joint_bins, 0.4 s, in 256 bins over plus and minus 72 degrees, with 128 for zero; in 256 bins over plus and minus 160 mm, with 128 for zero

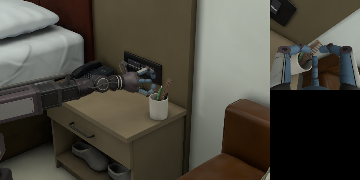R joints 58 60 52 -18 -10 88, 459 -681 663, 48 -86 -16, -80 -50 34, 27, tips 0 -22 133, 18 11 133, -18 10 132. Torso joints 223. Camera -1244 -699 1431, 90 5 -43, 5 -100 -1

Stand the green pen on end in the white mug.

127 100 100 121 130 135 82 128 121 128 134 132 128 122 132 128 128
